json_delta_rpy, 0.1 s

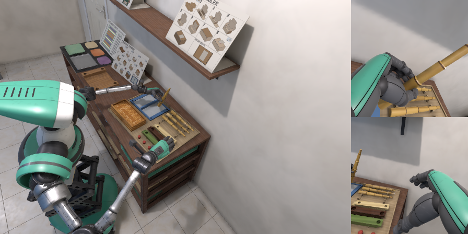R 530 -55 341, 11 64 -76, 84 36 41, 96, tips 15 -12 123, 21 106 124, 4 106 125, -13 107 122, -28 104 102. L 606 453 205, 61 -69 -38, -77 -64 -7, 19, tips 15 -28 124, 21 -62 126, 4 -63 125, -13 -62 121, -28 -58 109. Base. Camera 421 -645 1191, 19 67 -72, 98 -14 12

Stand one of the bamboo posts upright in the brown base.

{"left": {"position": {"x": -2.4, "y": 8.4, "z": 0.3}, "rotation": {"roll": -3.5, "pitch": -2.0, "yaw": -0.2}, "grip": 0.04}}
